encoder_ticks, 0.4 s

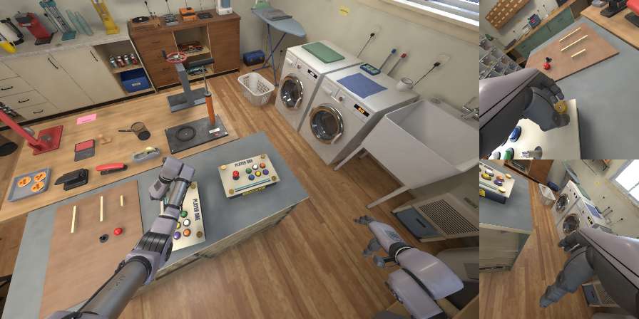R joints -30 65 126 28 -50 44, 399 -420 194, 0 0 -100, 100 0 0, 96, tips 15 -12 123, 26 105 124, 5 106 125, -16 106 122, -40 102 103. L joints 24 10 62 -21 -111 131, 444 458 74, 2 6 -100, 77 -64 -3, 31, tips 15 -24 125, 22 -69 125, 5 -70 125, -11 -40 66, -27 -38 59. Torso joints 775. Base. Head 11 57. Camera 229 14 855, 53 11 -84, 20 -98 0
1711,2786,3487,2364,1475,2552,96,15,-12,123,26,105,124,5,106,125,-16,106,122,-40,102,103,2326,2162,2750,1804,783,3544,31,15,-24,125,22,-69,125,5,-70,125,-11,-40,66,-27,-38,59,775,0,0,2048,2178,2699

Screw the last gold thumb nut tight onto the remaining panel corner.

1710,2788,3487,2365,1476,2554,96,15,-12,123,26,105,124,5,106,125,-16,106,122,-40,102,103,2333,2159,2737,1800,776,3557,30,15,-25,125,23,-70,126,5,-69,125,-11,-39,65,-27,-38,59,775,0,0,2048,2177,2700
